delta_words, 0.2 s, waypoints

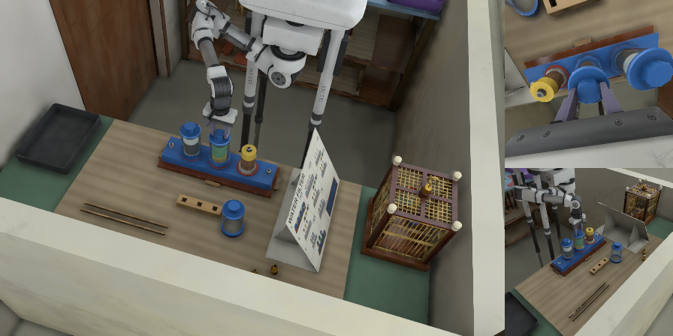R -35 1217 1060, -1 100 0, -95 0 31, 41. Base. Camera 1446, 5 80 60, 100 -7 0

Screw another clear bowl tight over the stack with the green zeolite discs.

R right 1 down 1 cw 28 tipright 1 close 5 B500500500
